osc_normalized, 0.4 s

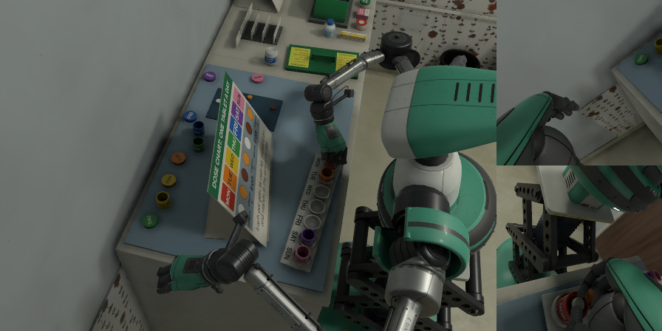R 280 -170 55, -1 0 -100, -67 75 0, 5, tips 18 32 107, 19 60 108, 6 45 63, -10 42 56, -22 42 51. L 532 380 212, 0 0 -100, -100 0 0, 96, tips 15 12 123, 21 -106 124, 4 -106 125, -13 -107 122, -28 -104 102. Base. Camera 335 755 1172, 13 -59 -79, -97 -25 2

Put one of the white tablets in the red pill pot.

[0.000, 0.000, 0.000, 0.000, 0.000, 0.000, 0.77, -0.001, -0.054, 0.013, -0.007, 0.064, 0.016, 0.000, -0.003, 0.013, 0.000, 0.000, 0.000, 0.000, 0.000, 0.000, 0.000, 0.000, 0.000, 0.000, 0.000, 0.000, -1.00, 0.000, 0.000, 0.000, 0.000, 0.000, 0.000, 0.000, 0.000, 0.000, 0.000, 0.000, 0.000, 0.000, 0.000, 0.000, 0.000, 0.000, 0.000]
